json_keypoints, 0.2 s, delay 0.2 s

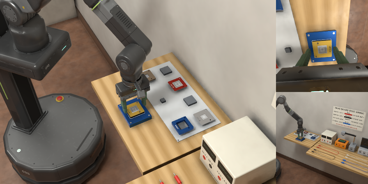R 608 -143 46, 0 0 -100, -64 -77 0, 66. Camera 1037 -925 1054, -32 61 -72, 91 41 -5
{"arm": {"points": [608.2, -142.4, 165.7, 635.4, -109.5, 45.7, 581.1, -175.5, 45.7]}}

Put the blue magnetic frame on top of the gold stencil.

{"arm": {"points": [682.8, -143.1, 183.7, 712.1, -107.5, 63.6, 653.3, -178.9, 63.7]}}
